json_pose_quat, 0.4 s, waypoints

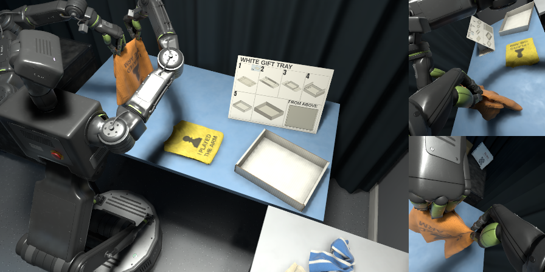R 558 7 1133, 0 0 -100, 18 98 0, 0, tips 15 35 124, 21 49 125, 2 47 125, -13 47 122, -28 49 109. L 430 18 1135, 1 0 -100, -56 83 0, 0, tips 14 -40 125, 21 -50 126, 4 -50 125, -13 -47 122, -27 -49 110. Base. Camera -430 -689 1892, 59 22 -78, 36 -93 1
{"right": {"position": [0.558, 0.007, 1.133], "rotation": [0.001, -0.089, -0.996, 0.002], "gripper": 0.000, "thumb": [0.015, 0.035, 0.124], "index": [0.021, 0.049, 0.125], "middle": [0.002, 0.047, 0.125], "ring": [-0.013, 0.047, 0.122], "little": [-0.028, 0.049, 0.109]}, "left": {"position": [0.430, 0.018, 1.135], "rotation": [0.004, -0.291, 0.957, 0.001], "gripper": 0.000, "thumb": [0.014, -0.040, 0.125], "index": [0.021, -0.050, 0.126], "middle": [0.004, -0.050, 0.125], "ring": [-0.013, -0.047, 0.122], "little": [-0.027, -0.049, 0.110]}, "base": [0.000, 0.000, 0.000]}

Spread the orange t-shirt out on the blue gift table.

{"right": {"position": [0.562, -0.046, 1.134], "rotation": [-0.001, -0.088, -0.996, 0.005], "thumb": [0.020, 0.071, 0.107], "index": [0.018, 0.028, 0.115], "middle": [0.005, 0.038, 0.120], "ring": [-0.013, 0.046, 0.122], "little": [-0.027, 0.049, 0.109]}, "left": {"position": [0.435, -0.035, 1.135], "rotation": [0.004, -0.298, 0.955, 0.002], "thumb": [0.020, -0.077, 0.104], "index": [0.019, -0.028, 0.115], "middle": [0.005, -0.041, 0.120], "ring": [-0.013, -0.048, 0.122], "little": [-0.027, -0.050, 0.109]}}
